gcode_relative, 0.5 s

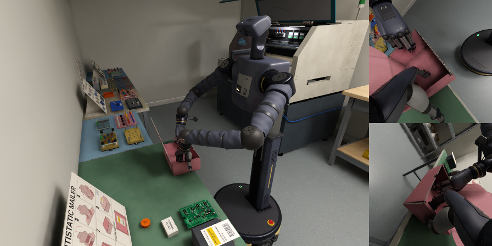R 492 -84 908, 41 -4 -91, 2 100 -3, 15, tips 16 30 123, 23 60 125, 8 59 124, -10 40 64, -21 39 58. L 508 105 895, 4 30 -95, 4 95 30, 96, tips 15 12 123, 23 -105 125, 6 -107 125, -10 -40 66, -22 -39 60. Base. Camera 790 947 1613, -28 -85 -45, -94 34 -5

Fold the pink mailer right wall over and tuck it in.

T1 G91 G1 X0.0 Y0.0 Z0.0 A0.0 B0.0 C0.0 S0.0
T1 M100 (thumb) 0.5 3.6 -1.6
T1 M100 (index) -0.9 -2.0 0.2
T1 M100 (middle) -0.7 -2.3 0.4
T1 M100 (ring) 0.1 -0.1 -4.5
T1 M100 (little) 0.0 0.0 -3.9
T2 G91 G1 X0.0 Y0.0 Z0.0 A0.0 B0.0 C0.0 S95.5
T2 M100 (middle) -0.4 1.4 0.8
